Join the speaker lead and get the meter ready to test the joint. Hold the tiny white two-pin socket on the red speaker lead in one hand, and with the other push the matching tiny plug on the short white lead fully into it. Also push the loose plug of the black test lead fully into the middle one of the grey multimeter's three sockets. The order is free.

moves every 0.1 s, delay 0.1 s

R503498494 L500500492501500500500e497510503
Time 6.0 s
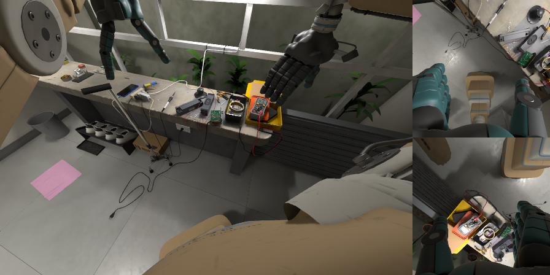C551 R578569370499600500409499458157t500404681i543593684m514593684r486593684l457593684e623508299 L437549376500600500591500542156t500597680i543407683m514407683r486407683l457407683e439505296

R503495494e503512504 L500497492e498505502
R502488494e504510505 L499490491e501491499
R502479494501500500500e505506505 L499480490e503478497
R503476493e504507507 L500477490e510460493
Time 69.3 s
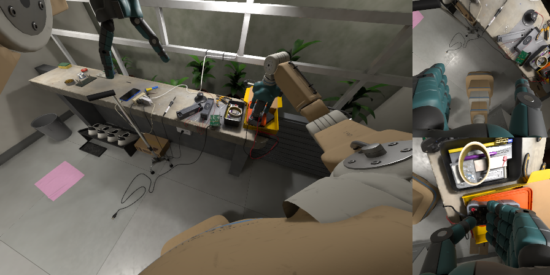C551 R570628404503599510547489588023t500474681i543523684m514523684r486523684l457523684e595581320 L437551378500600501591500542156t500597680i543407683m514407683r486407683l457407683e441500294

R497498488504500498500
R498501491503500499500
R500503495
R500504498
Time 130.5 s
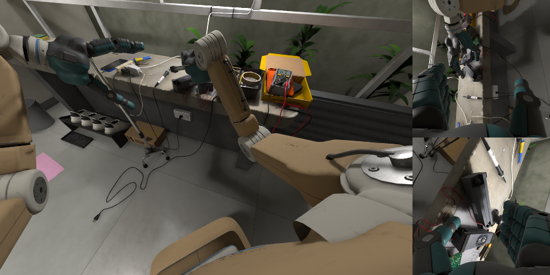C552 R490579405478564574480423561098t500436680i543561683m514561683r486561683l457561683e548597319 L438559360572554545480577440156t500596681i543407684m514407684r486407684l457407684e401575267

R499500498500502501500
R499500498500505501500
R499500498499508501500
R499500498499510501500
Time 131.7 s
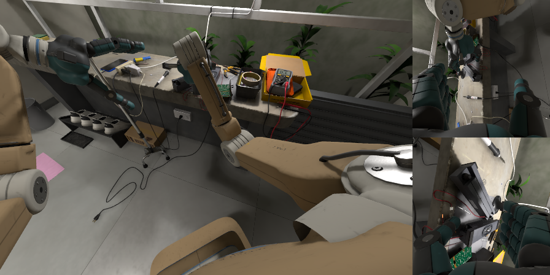C552 R491579405501564577500423564099t500436680i543561683m514561683r486561683l457561683e531597314 L438559360572554545480577440156t500596681i543407684m514407684r486407684l457407684e401575267

R499500496500508500500
R499500497500506501500
hold
hold
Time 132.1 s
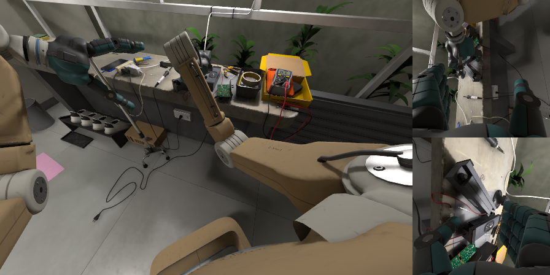C552 R492579404511563577509423563099t500436681i543561683m514561683r486561683l457561683e526596313 L438559360572554545480577440156t500596681i543407684m514407684r486407684l457407684e401575267

Rt500495499
hold
hold
R500500500
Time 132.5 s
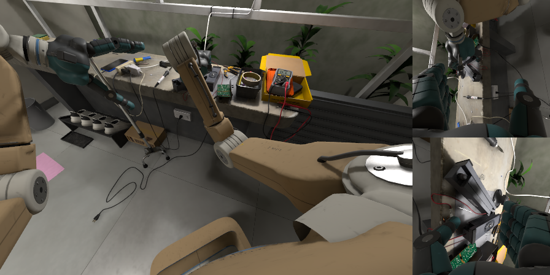C552 R492579404511563576510423563099t500436680i543561683m514561683r486561683l457561683e526596313 L438559360572554545480577440156t500596681i543407684m514407684r486407684l457407684e401575267

R501500501
R501499501
R501499501t500497499
R501498501t500498500
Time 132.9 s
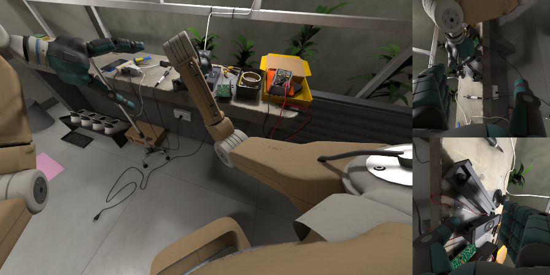C552 R492579405511564576510423563101t500434680i543561683m514561683r486561683l457561683e527596313 L438559360572554545480577440156t500596681i543407684m514407684r486407684l457407684e401575267

R501496500500500500500
R501492500t500499500
R500489500t500502500i500499500m500499500r500499500l500499500
R499491499500496499500t500505501i500498501m500498501r500498501l500498501
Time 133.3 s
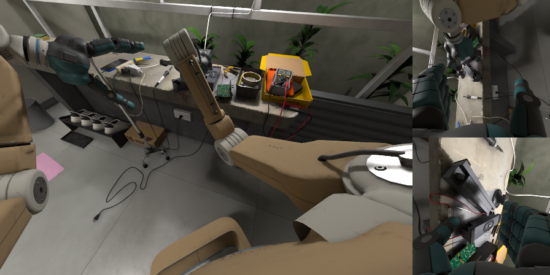C552 R492578405511564576510423563102t500433680i543561683m514561683r486561683l457561683e527595314 L438559360572554544480577440156t500596681i543407684m514407684r486407684l457407684e401575267

R498496498500492499500t500507501i500497501m500497501r500497501l500497501 L501498500
R498499498500488499500t500503500i500498500m500498500r500498500l500498500 L505498504502500499500
R497498498500485499500t500502500 L511497510503500498500
R496498497499484498500t500504500i500498500m500498500r500498500l500498500 L517496518505499496500
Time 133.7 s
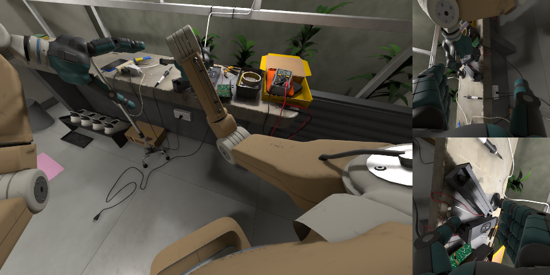C552 R491576405506564576504423564096t500437680i543558684m514558684r486558684l457558684e530595315 L438559360572553545480577440156t500596681i543407684m514407684r486407684l457407684e402576267

R497498497499484498500t500505500i500496500m500496500r500496500l500496500 L521495523507499495500
R497499497499484499500t500502500i500499500m500499500r500499500l500499500 L522495525507499495500
R497499497499484499500t500505500i500498500m500498500r500498500l500498500 L523494526507499495500
R497499497499484499500i500496500m500496500r500496500l500496500 L523494526507499495500
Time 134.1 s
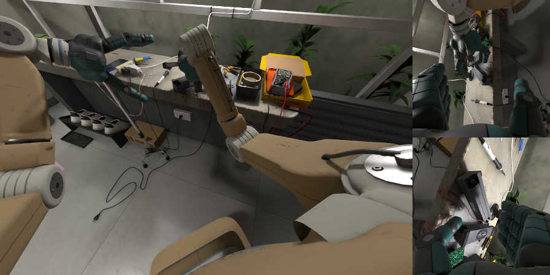C552 R489576404488565575484424563089t500440680i543556684m514556684r486556684l457556684e538596318 L447558370575544549485584447156t500596681i543407684m514407684r486407684l457407684e408577271

R498499496499484499500t500503500i500499500m500499500r500499500l500499500 L523495525508498495500
R498500496499484499500t500502500i500498500m500498500r500498500l500498500 L522495525508498495500
R498500496499484499500t500505500i500495500m500495500r500495500l500495500 L522495525507499495500
R498500496499484498500 L522495525507499495500
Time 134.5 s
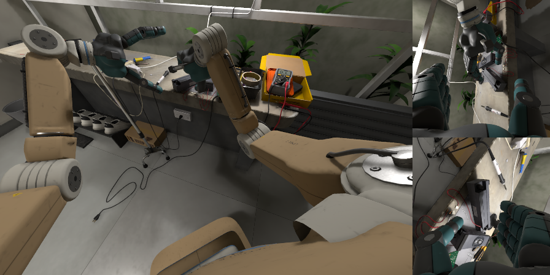C552 R487576402474566571470425559085t500443680i543554684m514554684r486554684l457554684e548595321 L455556380577535554491589455156t500596681i543407684m514407684r486407684l457407684e416576276

R498501496499484498500t500502500i500499500m500499500r500499500l500499500 L522496524507498496500
R498501496499483499500t500505500i500499500m500499500r500499500l500499500 L520498521506498496500
R499500496499484499500i500496500m500496500r500496500l500496500 L519501518505498497500
R500500496499487499500t500502500i500499500m500499500r500499500l500499500 L516505514503499498500
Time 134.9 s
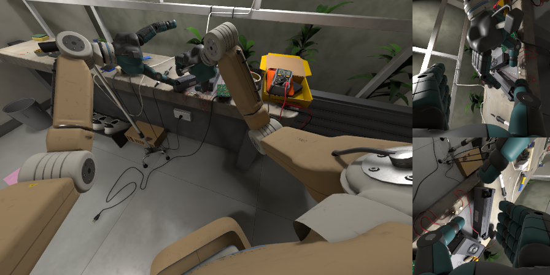C552 R486578401459568561452427549078t500447680i543550684m514550684r486550684l457550684e558592323 L466555393579523557498593464156t500596681i543407684m514407684r486407684l457407684e423574280

R499500497499491500500t500502500i500498500m500498500r500498500l500498500 L514507511502499499500
R499499498500495500500t500502500 L512508508
Rt500505500i500498500m500498500r500498500l500498500 L511509507
R500498499500500500500t500501500i500499500m500499500r500499500l500499500 L511509506
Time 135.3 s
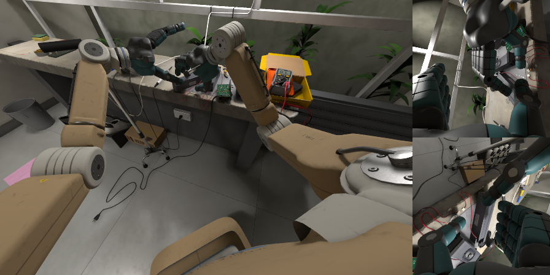C552 R485578400451569554445428542073t500449680i543548684m514548684r486548684l457548684e564590325 L472559399578520559500594467156t500596681i543407684m514407684r486407684l457407684e428573282

Rt500504500i500498500m500498500r500498500l500498500 L511508505
Rt500500499 L508506504
Rt500499500 L506504502
Rt500499500 L503501500
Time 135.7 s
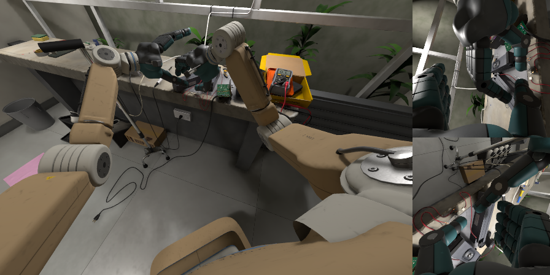C552 R485578400451569554445428542069t500452680i543546684m514546684r486546684l457546684e564590325 L476563403578520559500594467156t500596681i543407684m514407684r486407684l457407684e432572283

L501499498
hold
hold
hold
L501499497501501500500
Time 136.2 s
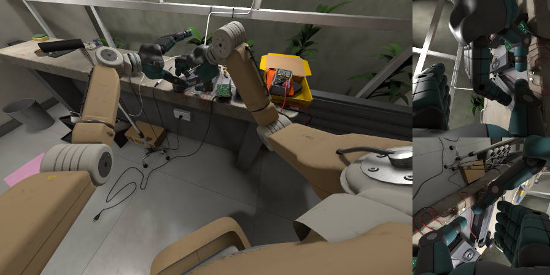C552 R485578400451569554445428542069t500451680i543546684m514546684r486546684l457546684e564590325 L477564403578520559500594467156t500596681i543407684m514407684r486407684l457407684e432572283

R500499498 L502501496502501501500
L503502496503501502500
R500500498 L504503495504501503500
L504503495505501504500
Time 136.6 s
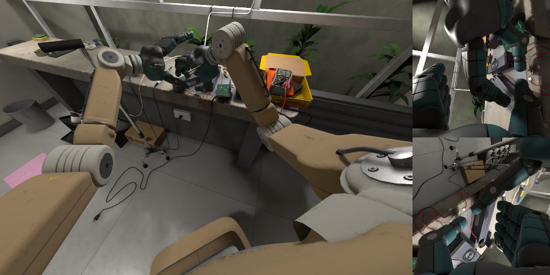C552 R485579400451569554445428542069t500451680i543546684m514546684r486546684l457546684e564590325 L478565403579520559498596471156t500596681i543407684m514407684r486407684l457407684e433573283

R500499499 L504504495505501504500
R500499499 L504504495505501504500
L505504495504501503500
L504502495503501502500
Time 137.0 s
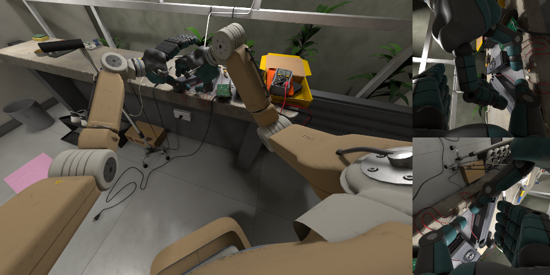C552 R486579400451569554445428542069t500451680i543546684m514546684r486546684l457546684e564591324 L480568401578520559492597478156t500596681i543407684m514407684r486407684l457407684e434575282

L502501496503501502500
hold
hold
L500498498
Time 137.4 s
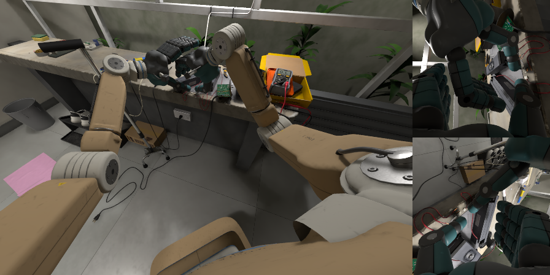C552 R486579400451569554445428542069t500451680i543546684m514546684r486546684l457546684e564591324 L481569401578520559489598481156t500596681i543407684m514407684r486407684l457407684e435577281

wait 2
L500498497
L500499497
L501500497
L501500497
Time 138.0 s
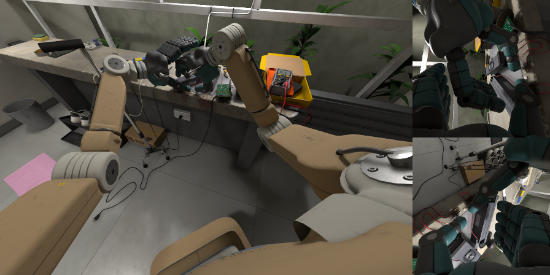C552 R486579400451569554445428542069t500451680i543546684m514546684r486546684l457546684e564591324 L481569401578520559489598481156t500596681i543407684m514407684r486407684l457407684e435577281

L501500497
R500500498 L500500497
R500501498 L500500497
R499501499 L500500498
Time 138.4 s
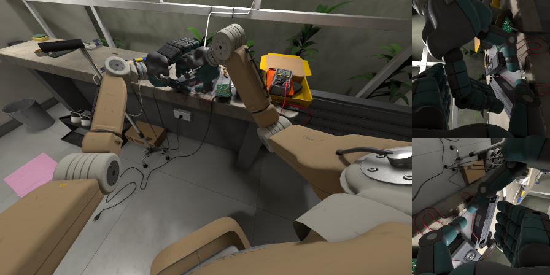C552 R486580399451569554445428542069t500451680i543546684m514546684r486546684l457546684e564591324 L481570400578520559489598481156t500596681i543407684m514407684r486407684l457407684e435578281

R499501499 L500500498
R500502499
R500501498
R500501498 Lt500501499
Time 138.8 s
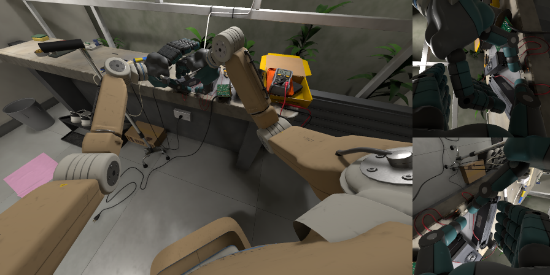C552 R486581400451569554445428542069t500451680i543546684m514546684r486546684l457546684e564592323 L481571401578520559489598481156t500595681i543407684m514407684r486407684l457407684e435578281

Lt500502499
R500500499
R500501499
Lt500503499
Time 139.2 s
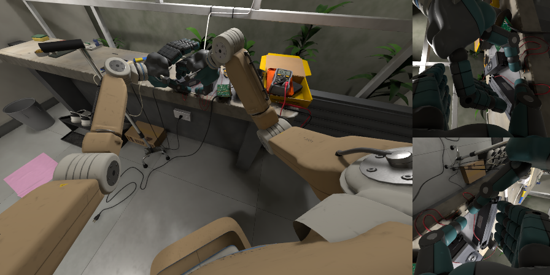C552 R486582399451569554445428542068t500452680i543546684m514546684r486546684l457546684e564592323 L481571401578520559489597481156t500595681i543407684m514407684r486407684l457407684e435578281

hold
L500499498
Rt500497501 Lt500503498
hold
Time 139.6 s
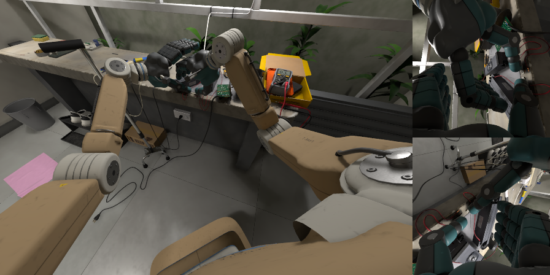C552 R486582400451569554445428542067t500453680i543546684m514546684r486546684l457546684e564593323 L481571401578520559489598481156t500595681i543407684m514407684r486407684l457407684e435578281

Lt500504498
Rt500496501 Lt500504498
Lt500504498
hold
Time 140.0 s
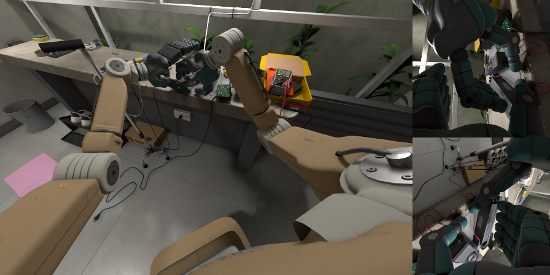C552 R486582400451569554445428542068t500453680i543546684m514546684r486546684l457546684e564592323 L481571401578520559489598481156t500596681i543407684m514407684r486407684l457407684e435578281

Rt500496500
R499501500500501500500t500495500
R499501500500502500500 Lt500504498
R499501500500503500500
R499501501500504500500
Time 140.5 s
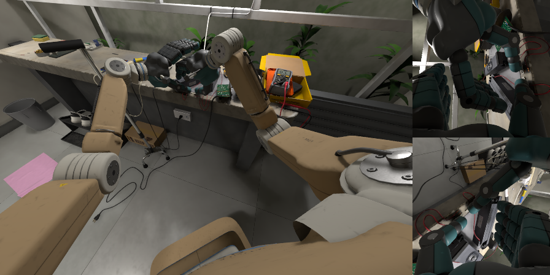C552 R485582400452569554445428543068t500452680i543546684m514546684r486546684l457546684e563592323 L481571401578520559489598481156t500596681i543407684m514407684r486407684l457407684e435578281

R499501502501505500500t500495500
R499501502501506501500 Lt500505498
R500501501501506501500
R499500501500505500500 Lt500505497
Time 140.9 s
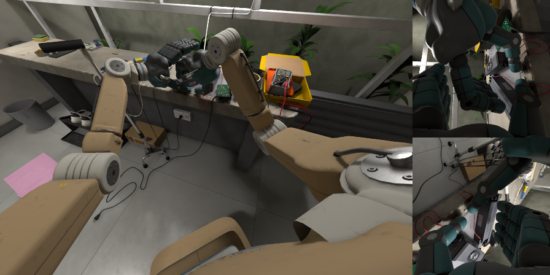C552 R485582401456569557448428547069t500451680i543546684m514546684r486546684l457546684e560593323 L481571401578520559489598481156t500596681i543407684m514407684r486407684l457407684e435578281

R499500501500504500500
R499500501501504500500
Rt500496501
hold
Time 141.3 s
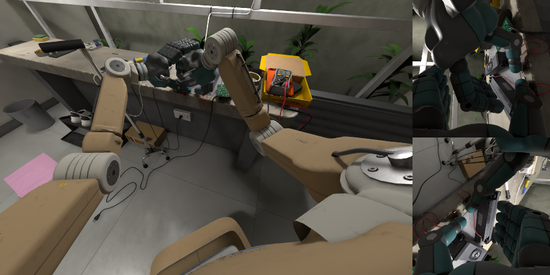C552 R485582401460569560452428550070t500451680i543546684m514546684r486546684l457546684e557594322 L481571401578520559489598481156t500596680i543407684m514407684r486407684l457407684e435578281

hold
R500501500
hold
Lt500504498
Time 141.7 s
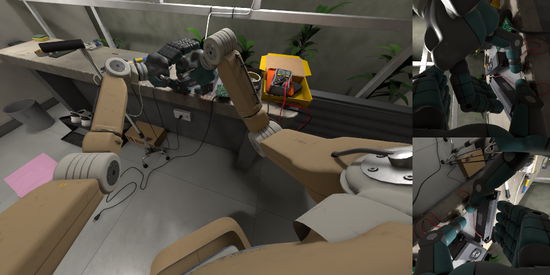C552 R485582401460569560452428550070t500450680i543546684m514546684r486546684l457546684e556594322 L481571401578520559489598481156t500597680i543407684m514407684r486407684l457407684e435578281

hold
hold
Rt500497501
hold
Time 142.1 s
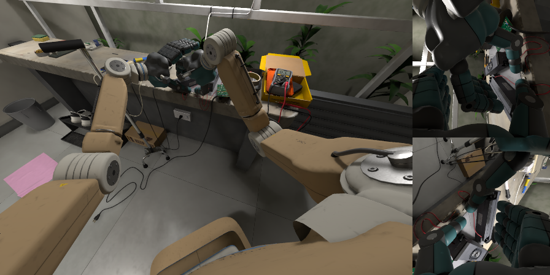C552 R485582401460569560452428550070t500450681i543546684m514546684r486546684l457546684e557594322 L481571401578520559489598481156t500597680i543407684m514407684r486407684l457407684e435578281

hold
R500499499t500498500
R500498499 Lt500504499
R501497498
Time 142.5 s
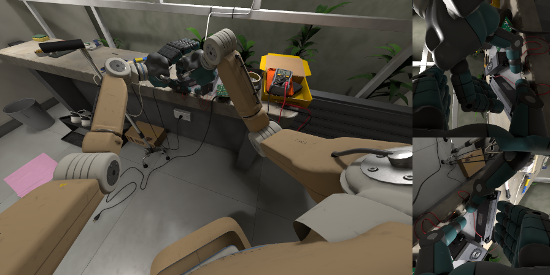C552 R485582401460569560452428550070t500450681i543546684m514546684r486546684l457546684e557594322 L481571401578520559489598481156t500597680i543407684m514407684r486407684l457407684e435578281

R501496498
R502496498
R502497498t500499500
R502499498
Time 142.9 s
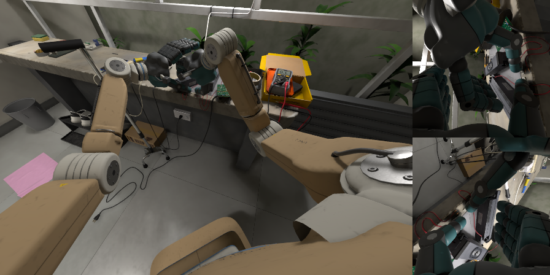C552 R486581401460569560452428550071t500450681i543546684m514546684r486546684l457546684e557594322 L481571401578520559489598481156t500596681i543407684m514407684r486407684l457407684e435578281

R501500498t500500499
R500501498t500501500
R500502499
hold
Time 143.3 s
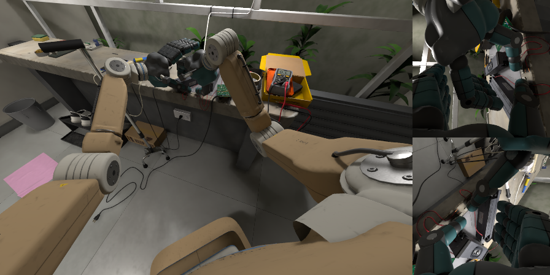C552 R487582401460569560452428550070t500451680i543546684m514546684r486546684l457546684e558595322 L481571401578520559489598481156t500596681i543407684m514407684r486407684l457407684e435578281

hold
Rt500499500
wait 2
R499499499
R498499499
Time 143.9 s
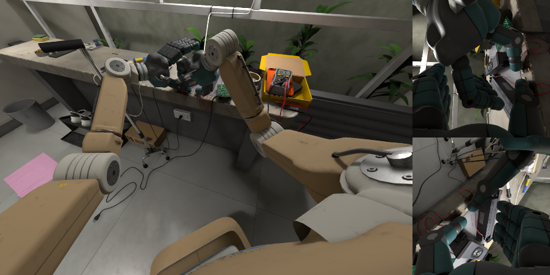C552 R487582401460569560452428550069t500452680i543546684m514546684r486546684l457546684e558595322 L481571401578520559489598481156t500596681i543407684m514407684r486407684l457407684e435578281

R497499499
R497499500 Lt500504497
R496499500t500498500 L500499498
R496499499
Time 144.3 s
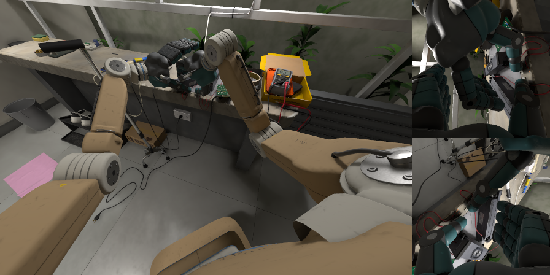C552 R486582401460569560452428550069t500451680i543546684m514546684r486546684l457546684e557595322 L481571401578520559489598481156t500596680i543407684m514407684r486407684l457407684e435578281

R496499499
R496499499
hold
R497499499
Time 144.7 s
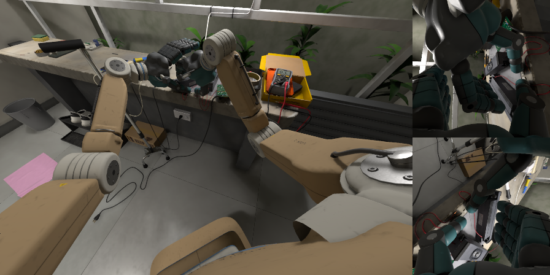C552 R485582401460569560451428550069t500451680i543546684m514546684r486546684l457546684e556595322 L481571401578520559489598481156t500597679i543407684m514407684r486407684l457407684e435578281

Lt500503499
hold
hold
hold
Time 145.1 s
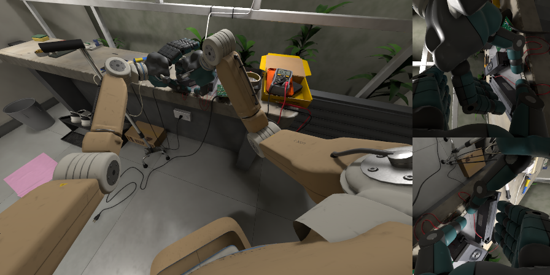C552 R485582401460569560452428550069t500451680i543546684m514546684r486546684l457546684e555595322 L481571401578520559489598481156t500597680i543407684m514407684r486407684l457407684e435578281

Rt500499500 L499499497
hold
Lt500503499
hold
